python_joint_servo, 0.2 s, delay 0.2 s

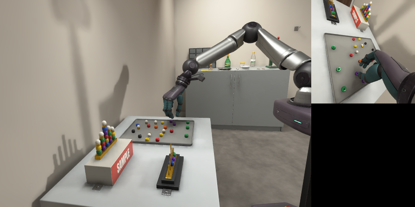R joints 68 58 64 95 -35 31 -34, 576 -142 61, 0 0 -100, 87 50 0, 18, tips 14 30 124, 23 64 125, 6 64 125, -10 40 66, -22 39 59. Torso joints 634. Base. Camera 691 768 365, -3 -96 -26, -100 5 -5
arm.servo_j([1.185, 1.011, 1.110, 1.651, -0.613, 0.548, -0.587])
arm.gripper.move(0.018)
arm.move_thumb(0.014, 0.030, 0.124)
arm.move_index(0.023, 0.064, 0.125)
arm.move_middle(0.006, 0.064, 0.125)
arm.move_ring(-0.010, 0.040, 0.066)
arm.move_little(-0.022, 0.039, 0.059)
torso.move(0.634)
base.move(0.000, 0.000, 0.000)

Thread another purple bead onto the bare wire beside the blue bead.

arm.servo_j([1.200, 1.044, 1.106, 1.636, -0.618, 0.555, -0.625])
arm.move_thumb(0.015, 0.030, 0.124)
arm.move_index(0.023, 0.063, 0.125)
arm.move_middle(0.006, 0.063, 0.125)
arm.move_ring(-0.010, 0.040, 0.065)
arm.move_little(-0.021, 0.039, 0.059)
